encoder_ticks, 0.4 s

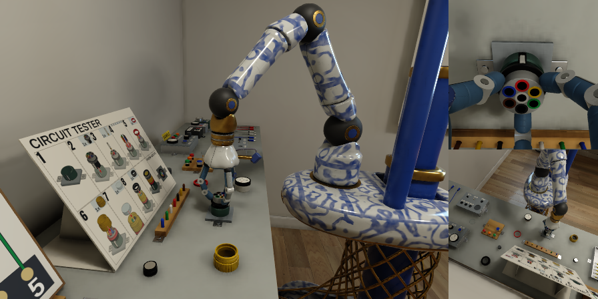R joints -17 23 18 114 -10 44 -23, 409 223 61, 1 0 -100, 43 90 1, 37, tips 0 -28 146, 22 13 146, -23 13 146. Torso joints 510. Base. Camera 301 856 390, 15 -94 -29, -99 -17 3
1850,2308,2254,3343,1932,2550,1786,37,0,-28,146,22,13,146,-23,13,146,510,0,0,2048

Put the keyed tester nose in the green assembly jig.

1850,2309,2255,3343,1932,2550,1785,45,0,-31,146,27,15,146,-27,16,146,510,0,0,2048
